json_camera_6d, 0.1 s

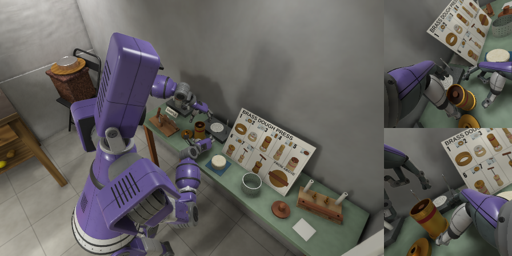R 57 60 1268, -13 -21 97, 99 -12 11, 87, tips 15 -4 124, 24 98 125, 6 98 125, -10 40 66. L 47 -43 1241, -5 69 73, -99 5 -12, 91, tips 15 7 124, 24 -100 126, 6 -99 125, -10 -40 66. Base. Camera 1854, -1 -70 -71
{"right": {"position": [0.057, 0.060, 1.268], "rotation": [-0.096, -0.969, -0.227, 0.986, -0.124, 0.110], "gripper": 0.087, "thumb": [0.015, -0.004, 0.124], "index": [0.024, 0.098, 0.125], "middle": [0.006, 0.098, 0.125], "ring": [-0.010, 0.040, 0.066]}, "left": {"position": [0.047, -0.043, 1.241], "rotation": [0.121, 0.725, -0.678, -0.991, 0.054, -0.119], "gripper": 0.091, "thumb": [0.015, 0.007, 0.124], "index": [0.024, -0.100, 0.126], "middle": [0.006, -0.099, 0.125], "ring": [-0.010, -0.040, 0.066]}, "base": [0.000, 0.000, 0.000]}

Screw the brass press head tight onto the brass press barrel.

{"right": {"position": [0.057, 0.059, 1.268], "rotation": [-0.096, -0.969, -0.228, 0.986, -0.124, 0.110], "gripper": 0.087, "thumb": [0.015, -0.004, 0.124], "index": [0.024, 0.098, 0.126], "middle": [0.006, 0.098, 0.125], "ring": [-0.010, 0.040, 0.066]}, "left": {"position": [0.054, -0.070, 1.248], "rotation": [0.292, 0.690, -0.662, -0.956, 0.185, -0.229], "gripper": 0.091, "thumb": [0.015, 0.007, 0.124], "index": [0.024, -0.100, 0.126], "middle": [0.006, -0.100, 0.125], "ring": [-0.010, -0.040, 0.066]}, "base": [0.000, 0.000, 0.000]}
